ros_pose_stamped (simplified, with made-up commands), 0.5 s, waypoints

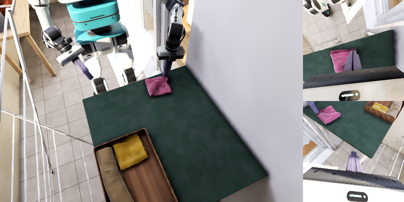R 413 -142 71, 54 35 -77, 49 -87 -5, 0. L 522 244 33, 1 -17 -99, 15 97 -17, 2. Base. Camera 1157 -74 784, -54 19 -82, 38 92 -3
right_pose: {position: {x: 0.4131, y: -0.1424, z: 0.0705}, orientation: {x: -0.912, y: -0.232, z: -0.322, w: 0.107}}
right_gripper: {position: 0.0000}
left_pose: {position: {x: 0.5221, y: 0.2437, z: 0.0326}, orientation: {x: 0.076, y: 0.993, z: -0.085, w: 0.014}}
left_gripper: {position: 0.0018}
base: {forward: 0.0000, left: 0.0000, turn_left: 0.000}

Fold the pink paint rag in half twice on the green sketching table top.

right_pose: {position: {x: 0.4132, y: -0.1423, z: 0.0708}, orientation: {x: -0.912, y: -0.232, z: -0.321, w: 0.106}}
left_pose: {position: {x: 0.5224, y: 0.2452, z: 0.0229}, orientation: {x: 0.076, y: 0.993, z: -0.085, w: 0.014}}
left_gripper: {position: 0.0017}
